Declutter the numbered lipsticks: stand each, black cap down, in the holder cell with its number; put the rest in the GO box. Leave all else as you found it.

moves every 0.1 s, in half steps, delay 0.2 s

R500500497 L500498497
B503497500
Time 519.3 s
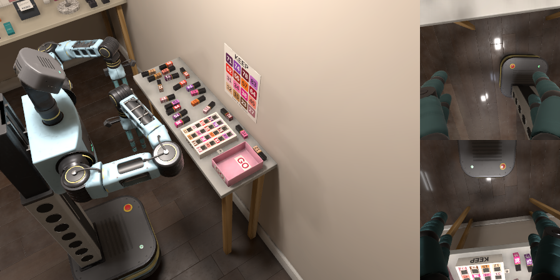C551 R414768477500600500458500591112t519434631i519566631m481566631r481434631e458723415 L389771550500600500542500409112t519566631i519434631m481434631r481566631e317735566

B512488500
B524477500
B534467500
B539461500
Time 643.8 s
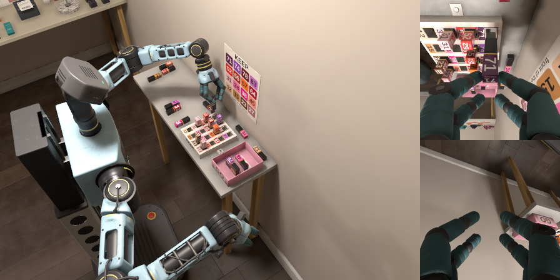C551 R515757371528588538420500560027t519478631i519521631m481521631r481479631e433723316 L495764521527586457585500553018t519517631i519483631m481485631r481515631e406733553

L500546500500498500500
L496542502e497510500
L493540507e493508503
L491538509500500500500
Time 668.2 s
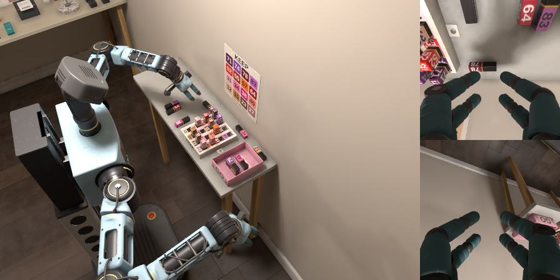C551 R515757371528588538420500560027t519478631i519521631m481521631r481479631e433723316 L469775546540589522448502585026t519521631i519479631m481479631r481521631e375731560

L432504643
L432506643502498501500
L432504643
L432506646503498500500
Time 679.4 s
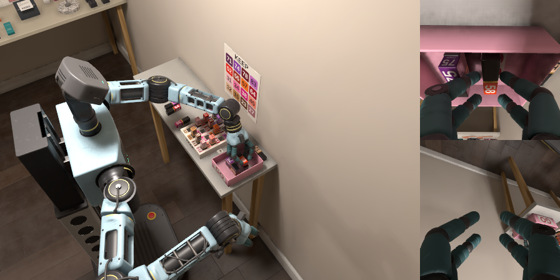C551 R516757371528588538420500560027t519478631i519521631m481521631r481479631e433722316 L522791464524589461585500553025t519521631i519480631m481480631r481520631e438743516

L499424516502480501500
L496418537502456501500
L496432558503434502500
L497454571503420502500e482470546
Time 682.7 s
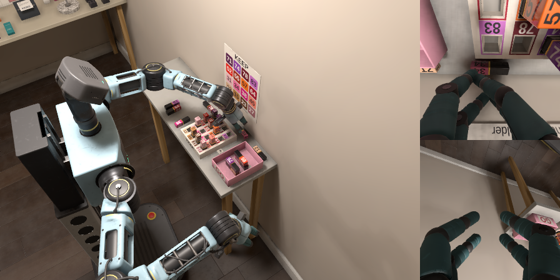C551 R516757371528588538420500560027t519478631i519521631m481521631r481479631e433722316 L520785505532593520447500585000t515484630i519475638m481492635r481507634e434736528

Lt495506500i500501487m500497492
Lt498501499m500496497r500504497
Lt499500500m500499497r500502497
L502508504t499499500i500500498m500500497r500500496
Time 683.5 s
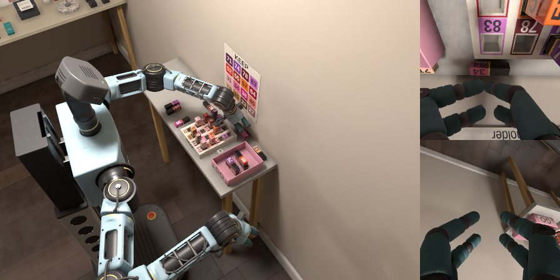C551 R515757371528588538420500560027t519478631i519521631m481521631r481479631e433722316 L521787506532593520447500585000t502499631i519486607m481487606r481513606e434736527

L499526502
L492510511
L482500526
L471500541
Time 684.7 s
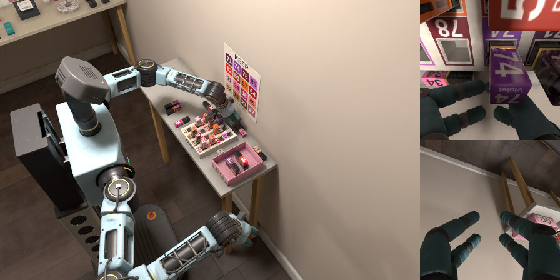C551 R516757371528588538420500560027t519478631i519521631m481521631r481479631e433722316 L512795522532593520447500585000t501500632i519487606m481487605r481512605e423741539

L462500559
L462498559
L462500559
L462500559
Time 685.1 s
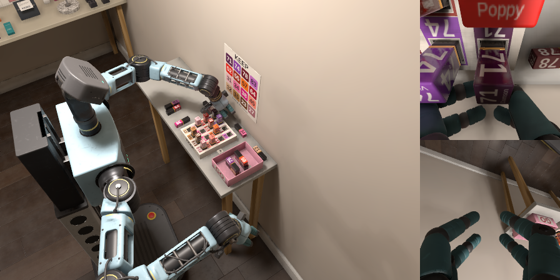C551 R516757371528588538420500560027t519478631i519521631m481521631r481479631e433722316 L505795533532593520447500585000t501500632i519487606m481487605r481512605e416740546

L462500559
L463500557
L463498557
L463498557
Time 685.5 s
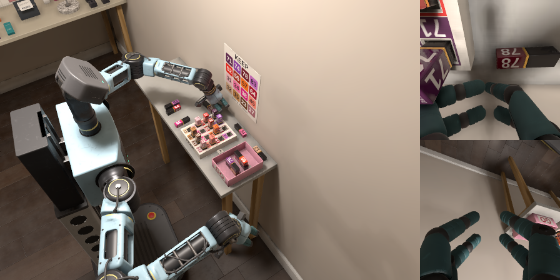C551 R516757371528588538420500560027t519478631i519521631m481521631r481479631e433722316 L499795543532593520447500585000t501500632i519487606m481487605r481512605e408739550

L462498559
L462500559
L462500559
L463500557
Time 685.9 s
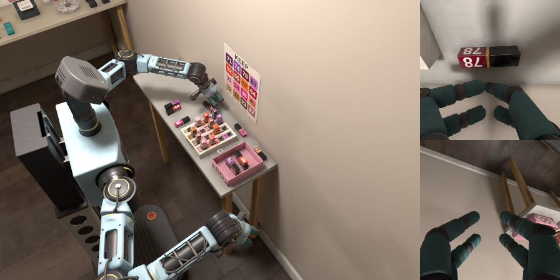C551 R515757371528588538420500560027t519478631i519521631m481521631r481479631e433722316 L493795553532593520447500585000t501500632i519487606m481487605r481512605e401739554

L462498559
L460498557
L459498555e463486511
L458500536
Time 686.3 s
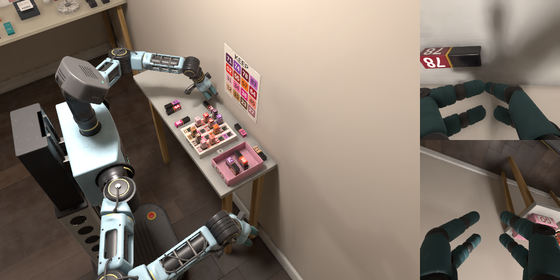C551 R515757371528588538420500560027t519478631i519521631m481521631r481479631e433722316 L487795563532593520447500585000t501500632i519487606m481487605r481512605e394738556

L452500506
L450498477
L447498461
L446500455
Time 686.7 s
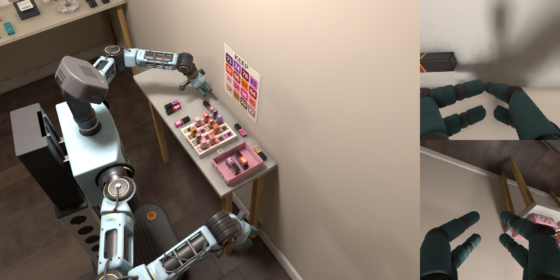C551 R515757371528588538420500560027t519478631i519521631m481521631r481479631e433722316 L480795568532593520447500585000t501500632i519487606m481487605r481512605e387736558

L447500453
L448500456
L451500458
L461490468
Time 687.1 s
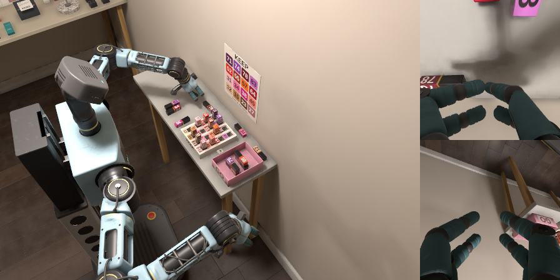C551 R515757371528588538420500560027t519478631i519521631m481521631r481479631e433722316 L471795560532592521447500585000t501500632i519487606m481487605r481512605e379735559

L477472481
L491456491
L498450499
L498460499499500502500
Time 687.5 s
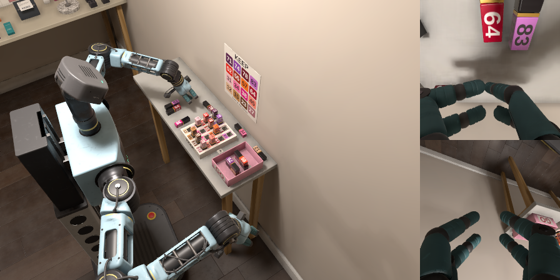C551 R515757371528588538420500560027t519478631i519521631m481521631r481479631e433722316 L465792555532592521447500585000t501500632i519487606m481487605r481512605e373733559

hold
L498490499
hold
hold
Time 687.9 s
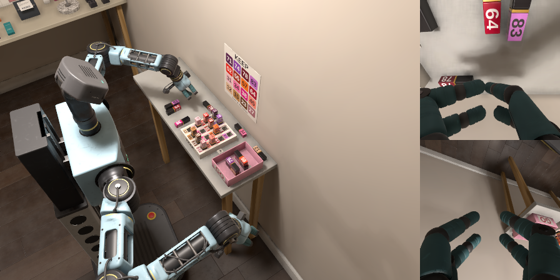C551 R515757371528588538420500560027t519478631i519521631m481521631r481479631e433722316 L465786555532593520447500585000t501500632i519487606m481487605r481512605e373732559

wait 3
L498500499
hold
hold
Lt501503501i500499503m500498503r500502503
Lt505520505i500489515m500488515r500512515
Lt511542506i500469525m500468525r500532525
Lt514555499i500457522m500457522r500544522
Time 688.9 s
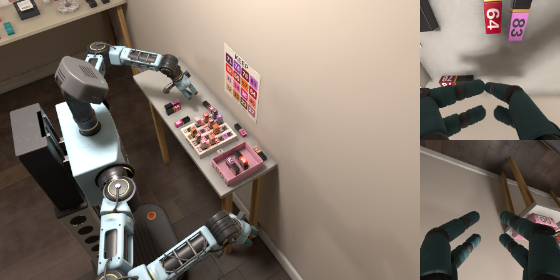C551 R515757371528588537420500560027t519478631i519521631m481521631r481479631e433722316 L465786555531593520447500585000t501500632i519487606m481487606r481513606e373732559

Lt512546494i500462512m500462512r500538512
Lt507527493
Li500486499m500486499r500514499
hold
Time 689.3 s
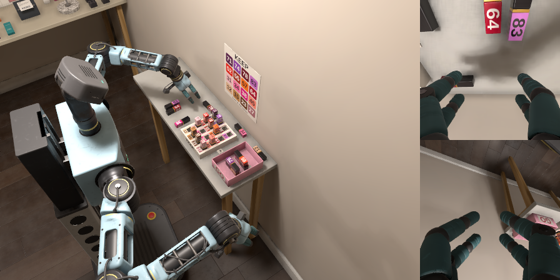C551 R515757371528588537420500560027t519478631i519521631m481521631r481479631e433722316 L465786555531593520447500585090t515554635i519448632m481448632r481552632e373732559

hold
L507480493t501489500i500511500m500512500r500488500
L516462484m500512500
L529454472t500490499i500511499m500511500r500488500
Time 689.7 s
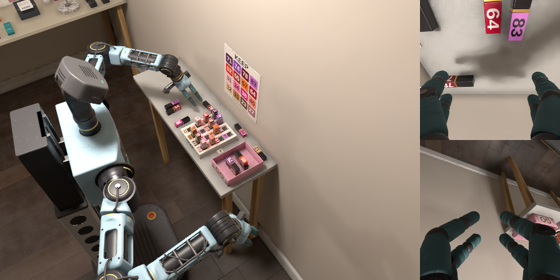C551 R515757371528588537420500560027t519478631i519521631m481521631r481479631e433722316 L465786555531593520447500585112t518565632i519435631m481435631r481566631e373732559

L538460463t500491499i500509499m500510499r500489499
L547470457t500490500i500510500m500511500r500489500
L551476455t500488500i500511500m500511500r500488500e564496496
L552482453t500488500i500512500m500512500r500488500e566498493
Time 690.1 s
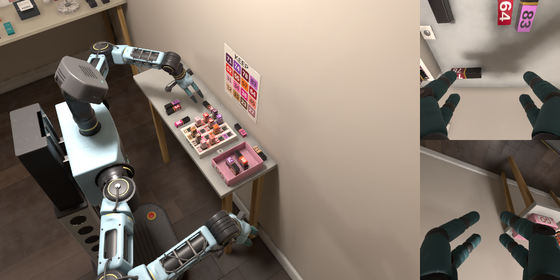C551 R515757371528588537420500560027t519478631i519521631m481521631r481479631e433722316 L469780551531593520447500585088t519552631i519448631m481448631r481551631e378732560

L552484453t500489500i500511500m500512500r500488500
L552488451t500488500i500511500m500512500r500488500
L552488451t500488500i500512500m500512500r500488500
L552490451t500488500i500512500m500512500r500488500
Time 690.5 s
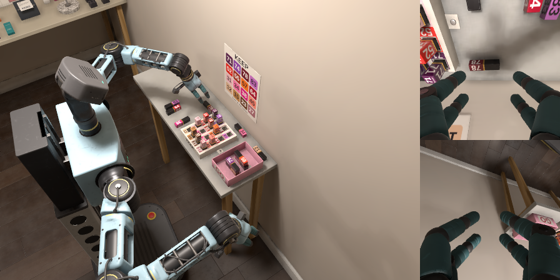C551 R515757371528588537420500560027t519478631i519521631m481521631r481479631e433723316 L478776543531593520447500585060t519537631i519461631m481462631r481537631e389731558

L553490452t500494500i500512500m500507500r500495500
L552490453t500495500i500506500m500506500r500495500
L553490452t500498499i500502499m500502499
L550488452t500495499i500505499m500506499r500493499
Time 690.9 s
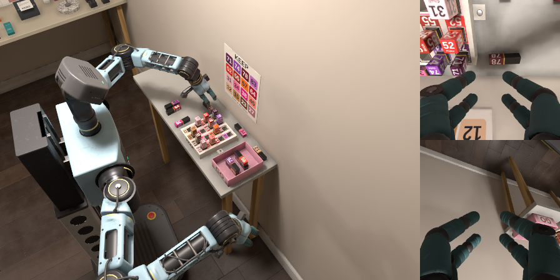C551 R516757371528588537420500560027t519478631i519521631m481521631r481479631e433723316 L488775535531593520447499585033t519524631i519474632m481475631r481525631e401732555

L552488451500500497500t500499500i500501500m500501500r500499500
L550488452t500497500i500506499m500505499r500496499
L552490453t500501500i500500501m500500501r500501500
L552492453t500501500i500499500
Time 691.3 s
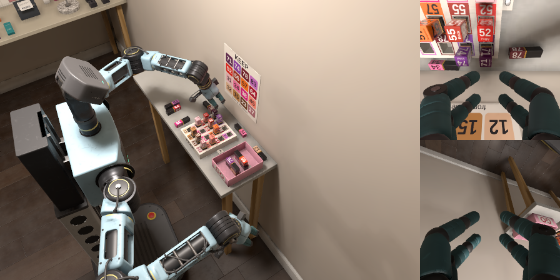C551 R516757371528588537420500560027t519478631i519521631m481521631r481479631e433723316 L497773527531593520447500585025t519520631i519479631m481479631r481520631e412732550

L553492452i500498500m500499500
L552496451i500499500m500499500e552488453
L550500452
L549512454
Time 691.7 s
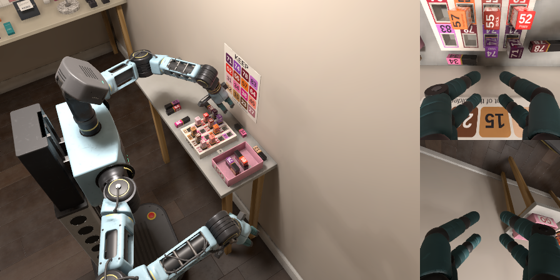C551 R516757371528588537420500560027t519478631i519521631m481521631r481479631e433723316 L506772519531593520447500584025t519521631i519479631m481479631r481521631e422731543

L547522457
L537538465
L527552475
L514560488
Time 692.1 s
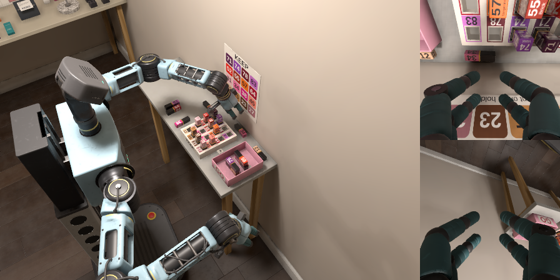C551 R516757371528588537420500560027t519478631i519521631m481521631r481479631e433722316 L516773510531593520447500584026t519521631i519479631m481479631r481521631e430730534

L503560495
L498542499
hold
hold
